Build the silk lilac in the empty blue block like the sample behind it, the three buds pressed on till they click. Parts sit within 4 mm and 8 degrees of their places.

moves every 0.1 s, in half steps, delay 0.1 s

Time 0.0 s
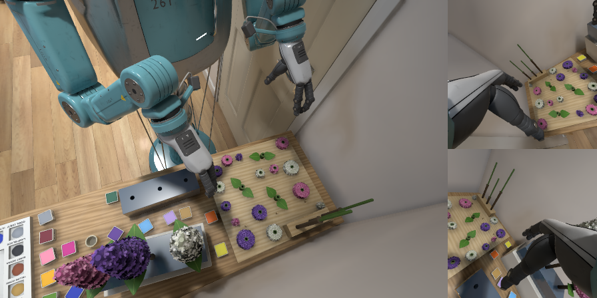C564 R498618294500600500561500421096t515488623i521606624m504606625e430615332 L551608343500600500439500579096t515512623i521394624m504394625e541613410

hold
Lm500502500
Li498500500m500519499
Li496500500m500544485
Li495500500m501556462
Lm502542456
Li498500500m502519468
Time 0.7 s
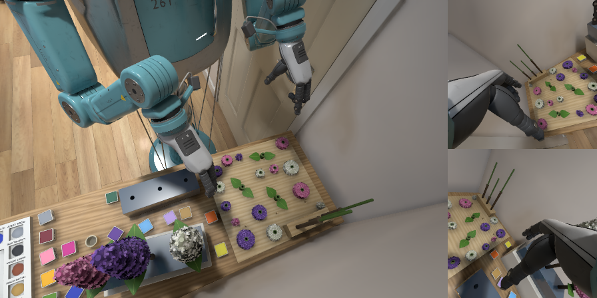C564 R498618294500600500561500421096t515488623i521606624m504606625e430615332 L551608343500600500439500579076t515512623i517395624m505447601e541613410

hold
Lm500502493
Lm500500495
B495502500
B482505500
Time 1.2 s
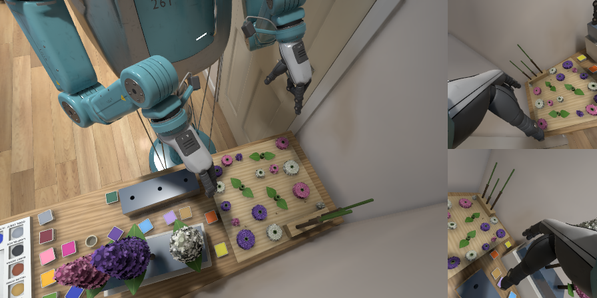C564 R498618294500600500561500421096t515488623i521606624m504606625e430615332 L551608343500600500439500579072t515512623i516395624m506457575e541613410

B468509500
B462511500
B466510500
B479506500
B493502497
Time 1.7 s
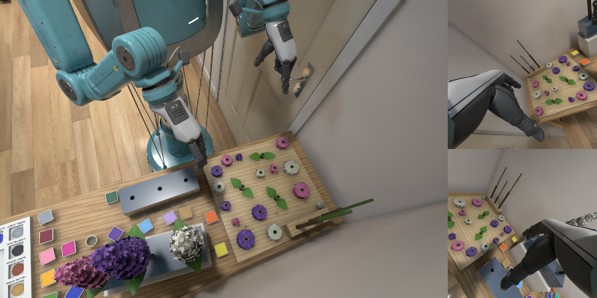C564 R491618311500600500561500421096t515488623i521606624m504606625e423615349 L544607361500600500439500579072t515512623i516395624m506456574e535613427

B499498489
B498496477
B494495465
B491494454
B488493445
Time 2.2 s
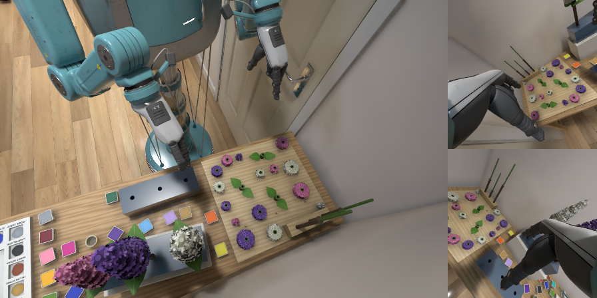C564 R477618308500600500553500415096t515488623i521606624m504606625e414615354 L535608352500600500447500585072t515512623i516394624m506456574e533613420

B487492437
B486491431
B485491427
B485491424
B485490423
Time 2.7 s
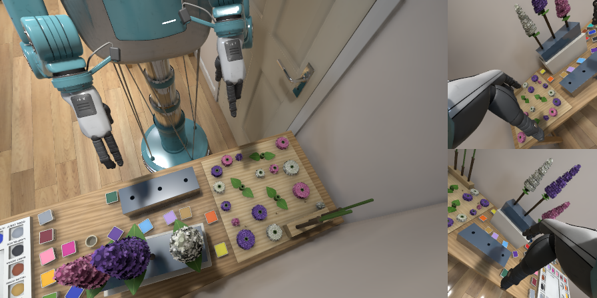C564 R444618310500600500531500405096t515488623i521606624m504606625e395615367 L511608339500600500469500595072t515512623i516394624m506456574e525613408

B485490425
B486491429
B487492435
B488493442
B490494451
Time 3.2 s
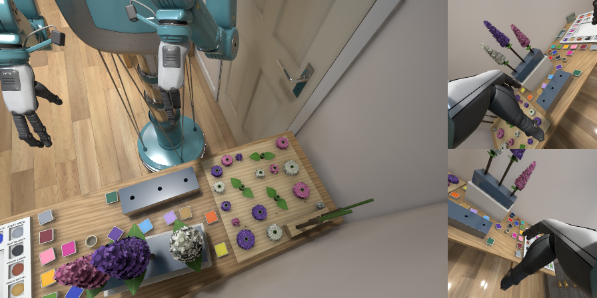C564 R408618323500600500505500400096t515488623i521606624m504606625e375615391 L479608333500600500495500600072t515512623i516394624m506456574e511613394

B493495461
B495496472
B497498484
hold
hold
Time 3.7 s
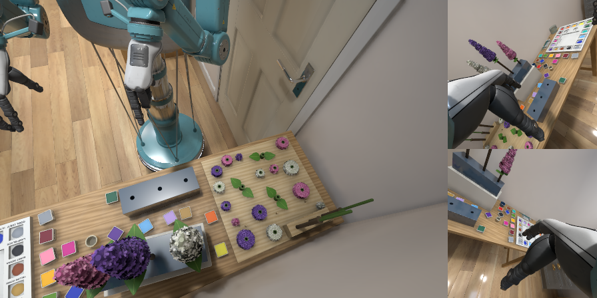C564 R394618330500600500494500400096t515488623i521606624m504606625e368615404 L466608332500600500507500600072t515512623i516394624m506456574e504613389

hold
hold
hold
hold
hold
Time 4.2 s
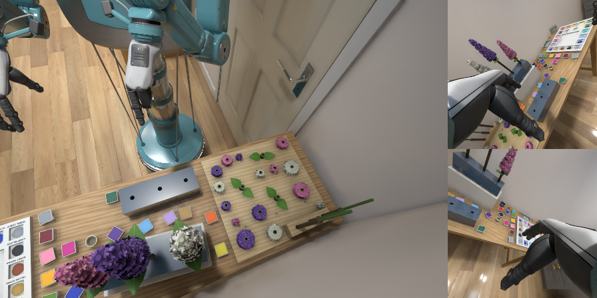C564 R394618330500600500494500400096t515488623i521606624m504606625e369615404 L467608332500600500506500600072t515512623i516394624m506456574e504613389

hold
R500506500 L500504500
R500514500e504516500 L500514500e490518504
R500528500e506530498 L500528500e484534505
R500540500e506542498 L500540500e480546507
R500548500e506546502 L500548498e479550513
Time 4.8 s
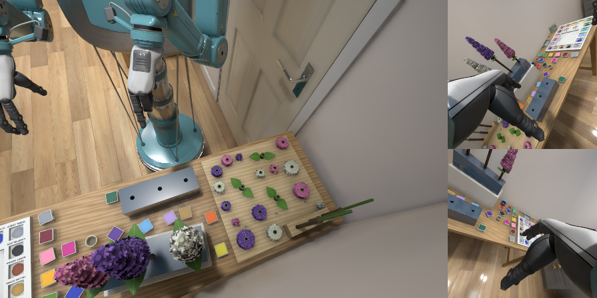C564 R394623330500600500494500400096t515488623i521606624m504606625e369618404 L467612332500600500506500600072t515512623i516394624m506456574e502616390

R500556500e504550508 L500556500e479554521
R500552500e504548504 L500552502e481550515
R500546500e504546500 L500544500e484548507
R500542500e504544498 L500542498e484546503
R500542500e502544498 L500544500e484546505
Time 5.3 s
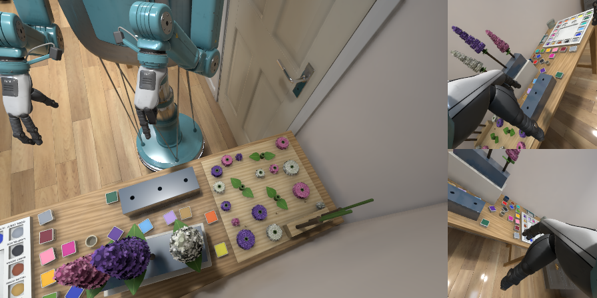C564 R394637330500600500494500400096t515488623i521606624m504606625e370633406 L467626332500600500506500600072t515512623i516394624m506456574e497632394

R500542500e502544498 L500544500e484546505
R500540500e504544496 L500542500e484544501
R500542500e504544496 L500542500e486544501
R500542500e502544496 L500542500e484544501
R500544500e502546498 L500544500e484546503
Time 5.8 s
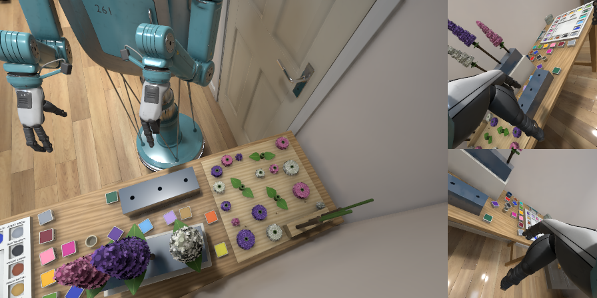C564 R394647330500600500494500400096t515488623i521606624m504606625e371642405 L467637332500600500506500600072t515512623i516394624m506456574e494642395

R500544500e504546498 L500544500e484546503
R500544500e504546498 L500542500e484544501
R500544500e504546498 L500544500e486544503
R500542500e504546498 L500544500e486544503
R500536500e506544492 L500536500e484542497
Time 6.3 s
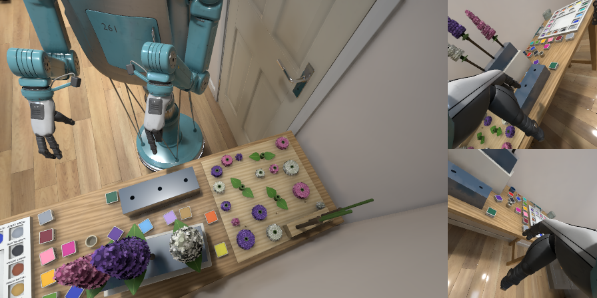C564 R394660330500600500494500400096t515488623i521606624m504606625e372657405 L467649332500600500506500600072t515512623i516394624m506456574e489657396

R500526500e507540486 L500524502e484538487
Re506524490 L500512500e490522490
hold
hold
hold
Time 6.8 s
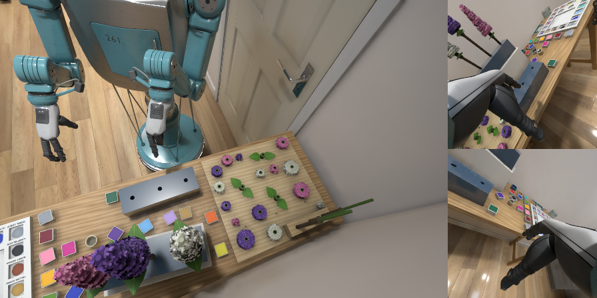C564 R394663330500600500494500400096t515488623i521606624m504606625e373663403 L467652332500600500506500600072t515512623i516394624m506456574e487662394

hold
hold
L518502493498494502500t500497501i500503501e520502495
L541502482496490504500t500491501i499508501e545504488
L567502469494482508500t500489501i499511501e575504483
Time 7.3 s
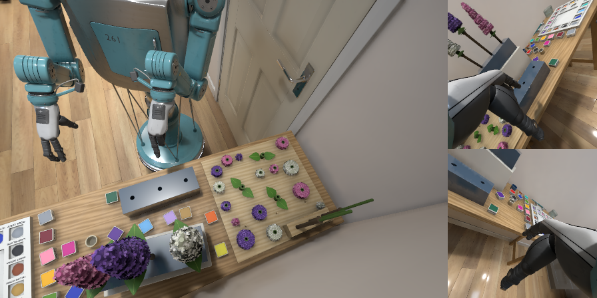C564 R394663330500600500494500400096t515488623i521606624m504606625e373663403 L469653331499600499504501600070t515511623i516396624m506456574e488662394

L588502461494476510500t500489500i500512500e597500484
L598502458492474512500t500489500i500513500e610494490
L602502456492474512500t500488500i500513500e608488500
L602502458490472512500t500486500i500513500e580490511
L602502460490472512500t500488500i500513500
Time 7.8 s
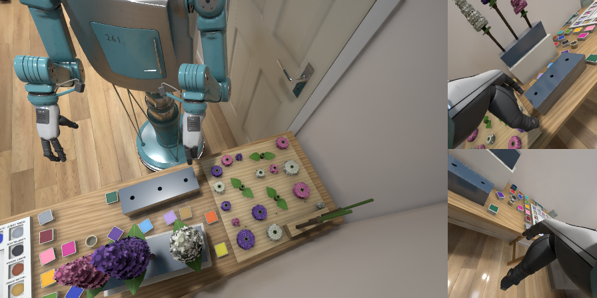C564 R394663330500600500494500400096t515488623i521606624m504606625e373663403 L495653319490599490479508598038t515490624i515419625m506456574e516660392

L600504462490472512500t500489500i500512500
L602504462490472512500t500491500i500512500
L603506464490470512500t500491500i500504500
L603506466490470512500t500491500i500505500
L603508468490470512500t501496499i501507499m500500499
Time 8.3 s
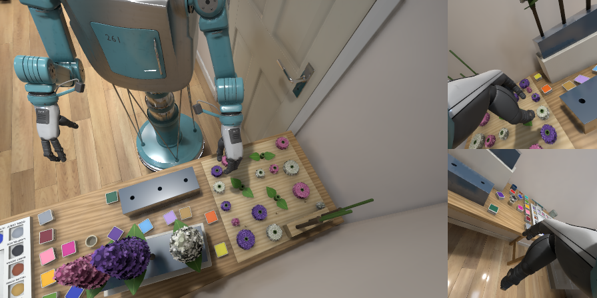C564 R394663330500600500494500400096t515488623i521606624m504606625e373663403 L519654310483596479456512589018t515477624i515432625m506456574e521660395

L603508470490470512500t499500500i500502500m500500501
L603508472490468512500t500498500i500502500m500500501
L603510472490468512500t501488497i501510497m500500498
L605510474490468512500t500499500i499499500m500500499
L605512476490468512500t499501501
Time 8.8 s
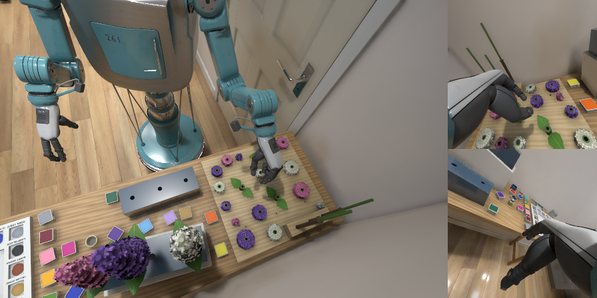C564 R394663330500600500494500400096t515488623i521606624m504606625e373663403 L547656303480592465432513572005t516468623i516440624m506456573e524659394

L605512478490468512500m500500501
L605512480490466512500i500497501m500500501
L605512482490466512500
L605514484489466514500
L605514486489466514500
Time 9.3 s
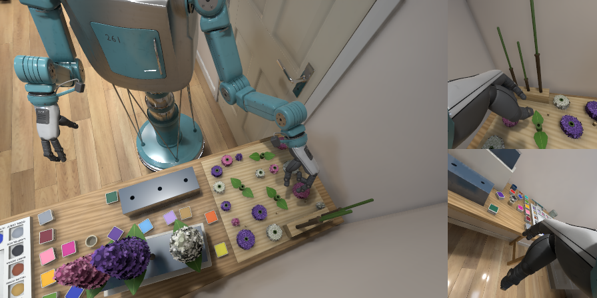C564 R394663330500600500494500400096t515488623i521606624m504606625e373663403 L574659297482585451413509548012t515472625i515434626m506456574e528655388

L603516486490466512500
L597516488490468512500
L588514491490470512500
L572510495492476508500
L552508496494482506500
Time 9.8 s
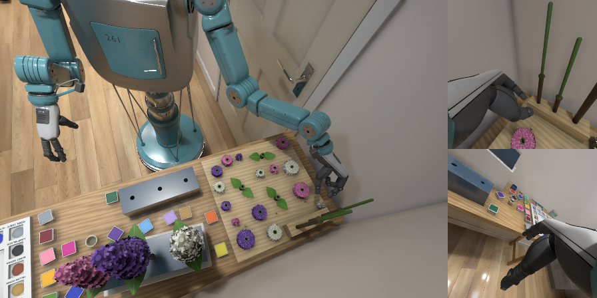C564 R394663330500600500494500400096t515488623i521606624m504606625e373663403 L602662294488578438402501520012t515472625i515434626m506456574e534648379

L528504497
L510502498500496500500
hold
L498500500
hold
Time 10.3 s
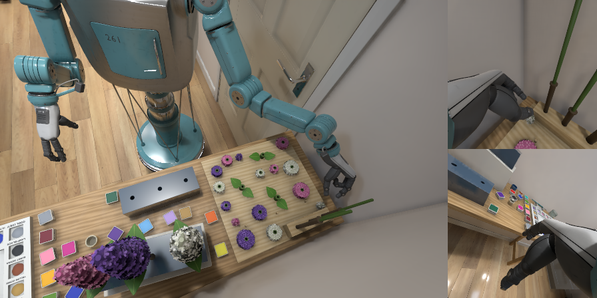C564 R394663330500600500494500400096t515488623i521606624m504606625e373663403 L606663294490577437401500516012t515472625i515434626m506456574e535646378

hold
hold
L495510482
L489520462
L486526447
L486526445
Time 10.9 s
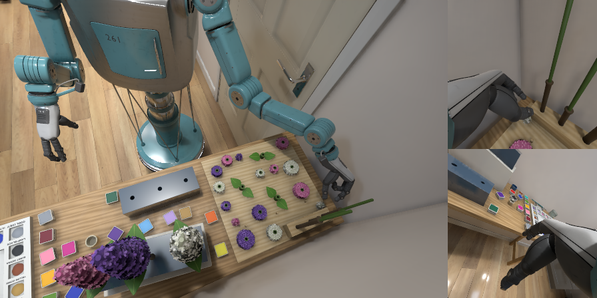C564 R394663330500600500494500400096t515488623i521606624m504606625e373663403 L604666289490577437401500516012t515472625i515434626m506456574e535644374

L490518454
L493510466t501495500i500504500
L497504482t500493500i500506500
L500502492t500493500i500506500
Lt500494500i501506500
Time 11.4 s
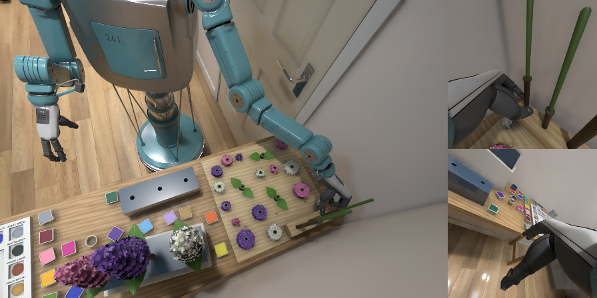C564 R394663330500600500494500400096t515488623i521606624m504606625e373663403 L602669280490577437401500516007t515469625i515437626m506456574e534640369

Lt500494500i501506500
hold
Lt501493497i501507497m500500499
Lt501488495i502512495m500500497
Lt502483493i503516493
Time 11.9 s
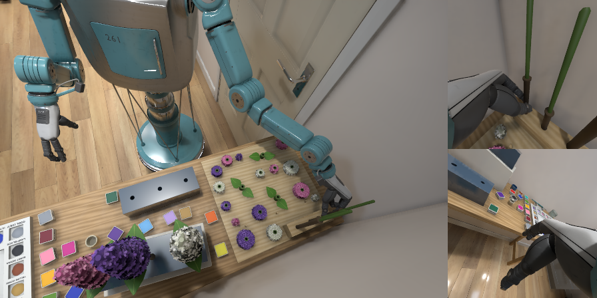C564 R394663330500600500494500400096t515488623i521606624m504606625e373663403 L602669280490577437401500516000t515464625i516442626m506456574e535640369

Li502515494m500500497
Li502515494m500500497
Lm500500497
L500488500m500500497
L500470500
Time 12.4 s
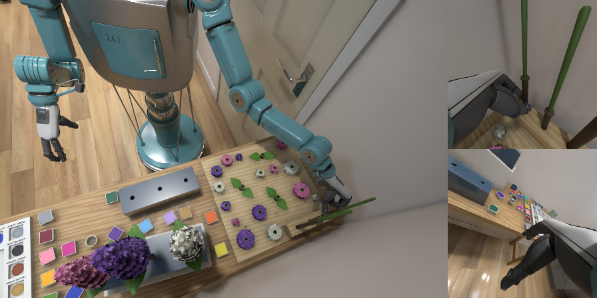C564 R394663330500600500494500400096t515488623i521606624m504606625e373663403 L602669279490577437401500516000t515463624i516442625m506456569e535640369

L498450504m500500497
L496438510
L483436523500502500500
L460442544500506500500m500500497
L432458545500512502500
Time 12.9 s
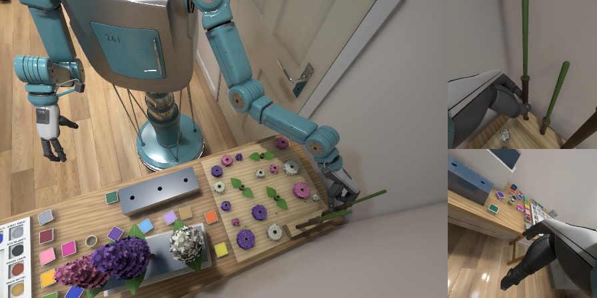C564 R394663330500600500494500400096t515488623i521606624m504606625e373663403 L601657282490577437401500516000t515463624i517442625m506456566e534640369

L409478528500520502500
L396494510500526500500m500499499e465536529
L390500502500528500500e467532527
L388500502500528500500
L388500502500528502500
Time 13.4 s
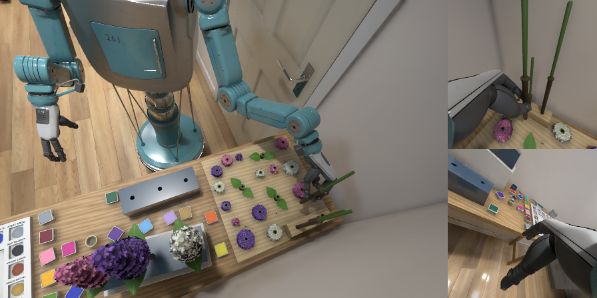C564 R394663330500600500494500400096t515488623i521606624m504606625e373663403 L577651288479577439405501533000t515463624i517442625m507455563e525650376

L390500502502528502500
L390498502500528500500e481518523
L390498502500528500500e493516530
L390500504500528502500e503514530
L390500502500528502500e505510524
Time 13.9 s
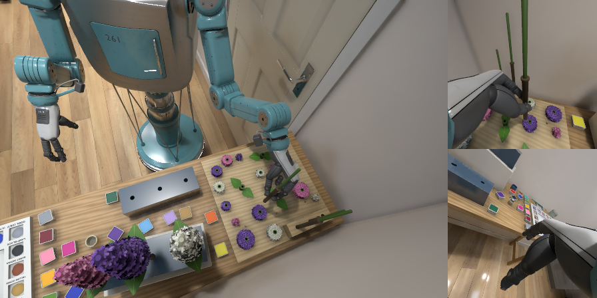C564 R394663330500600500494500400096t515488623i521606624m504606625e373663403 L548650289465577446416501555000t515463624i517442625m507455563e518656382

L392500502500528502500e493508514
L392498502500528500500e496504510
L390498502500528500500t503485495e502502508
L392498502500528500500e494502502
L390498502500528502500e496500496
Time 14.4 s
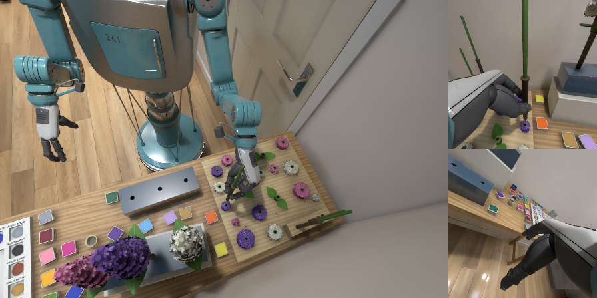C564 R394663330500600500494500400096t515488623i521606624m504606625e373663403 L518650289453577456432501574000t515463624i517442625m507455563e518658386

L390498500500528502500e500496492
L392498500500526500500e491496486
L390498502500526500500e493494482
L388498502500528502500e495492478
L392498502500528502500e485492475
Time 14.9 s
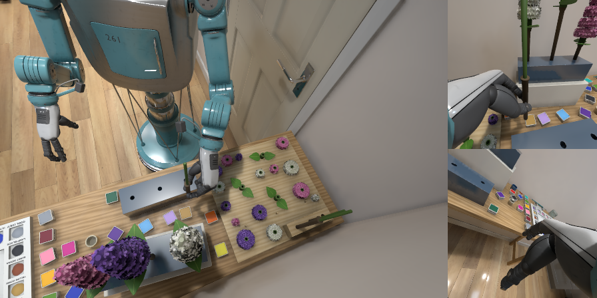C564 R394663330500600500494500400096t515488623i521606624m504606625e373663403 L486650290443577470454500589000t515463624i517443625m507455563e515657382

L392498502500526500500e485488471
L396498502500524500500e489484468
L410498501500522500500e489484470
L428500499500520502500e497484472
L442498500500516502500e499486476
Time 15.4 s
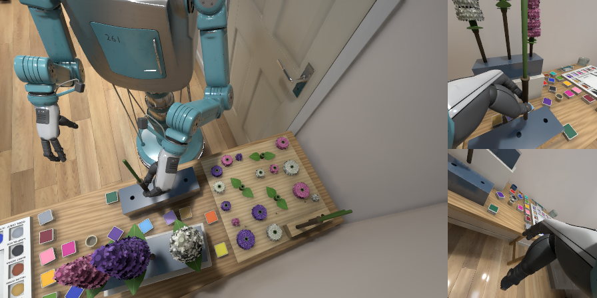C564 R394663330500600500494500400096t515488623i521606624m504606625e373663403 L462649290439577483473500596000t515463624i517443625m507455563e513654376

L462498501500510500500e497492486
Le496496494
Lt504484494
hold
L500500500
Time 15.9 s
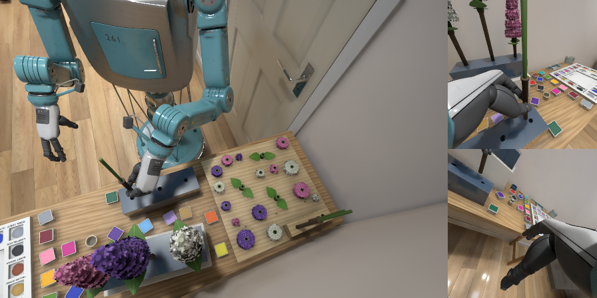C564 R394663330500600500494500400096t515488623i521606624m504606625e373663403 L453649290437577488481500598000t516463624i517443625m507455563e512652372

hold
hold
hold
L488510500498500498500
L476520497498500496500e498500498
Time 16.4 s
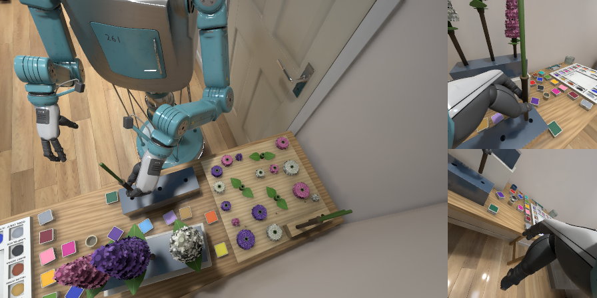C564 R394663330500600500494500400096t515488623i521606624m504606625e373663403 L453649290437577488481500598000t516463624i517442625m507455563e512652373

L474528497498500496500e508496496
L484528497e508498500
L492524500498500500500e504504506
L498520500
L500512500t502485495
